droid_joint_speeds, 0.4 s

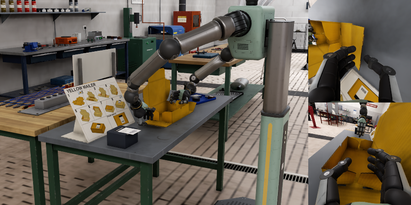R joints 44 30 -80 46 -37 64 88, 525 -82 86, 0 99 -14, 96 4 26, 39, tips 0 -29 145, 23 28 147, 0 28 147, -23 28 147. L joints 65 52 -108 65 -35 41 23, 522 304 55, 1 -67 -74, -1 74 -67, 21, tips 0 20 145, 23 -18 147, 0 -19 146, -23 -18 147. Torso joints 877. Base. Camera -503 2035 661, 48 -85 -24, -87 -49 0

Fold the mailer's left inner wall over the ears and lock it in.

[0.00, 0.00, 0.00, 0.00, 0.00, 0.00, 0.00, 0.68, 0.000, 0.000, 0.000, 0.000, 0.000, 0.000, 0.000, 0.000, 0.000, 0.000, 0.000, 0.000, -0.09, -0.12, 0.01, -0.18, 0.07, 0.13, -0.03, 0.77, 0.000, 0.011, 0.000, 0.000, -0.010, 0.001, 0.000, -0.011, 0.000, 0.000, -0.011, 0.000, 0.000, 0.000, 0.000, 0.000]
